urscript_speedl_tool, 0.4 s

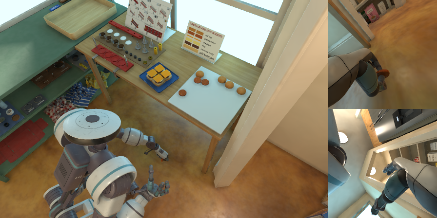R -90 1150 335, 16 -81 56, 53 -42 -74, 119, tips 21 -14 152, 30 130 154, 6 130 154. L -99 1936 723, 2 100 -1, -90 2 44, 0, tips 24 -43 133, 27 -70 135, 9 -55 87. Base. Camera 1998, -4 83 55, 100 5 0

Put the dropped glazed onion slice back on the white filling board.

speedl(in_tool([0.000, 0.000, 0.000, 0.00, 0.00, 0.00]), a=5) # right
rq_move(0) # right
set_thumb([0.000, 0.000, 0.000]) # right
set_index([0.000, 0.000, 0.000]) # right
set_middle([0.000, 0.000, 0.000]) # right
speedl(in_tool([0.011, 0.004, -0.192, -0.02, 0.01, 0.00]), a=5) # left
rq_move(255) # left
set_thumb([0.000, 0.000, 0.000]) # left
set_index([0.000, -0.003, 0.003]) # left
set_middle([0.000, 0.000, 0.005]) # left
set_base([0.000, 0.000, 0.000])
